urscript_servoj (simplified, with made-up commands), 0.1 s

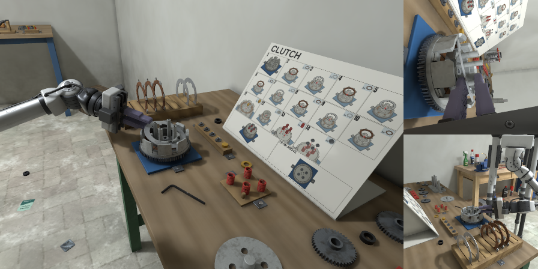R joints -89 50 105 128 -114 -55 -27, 575 -154 80, 3 -98 -21, 1 -21 98, 12. Torso joints 621. Base. Camera 71 -459 392, 83 25 -51, 31 -95 5
servoj([-1.5568, 0.8719, 1.8388, 2.2380, -1.9831, -0.9556, -0.4725])
rq_move(227)
set_torso([0.621])
set_base([0.000, 0.000, 0.0000])

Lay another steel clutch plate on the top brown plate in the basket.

servoj([-1.5598, 0.8726, 1.8351, 2.2372, -1.9885, -0.9604, -0.4704])
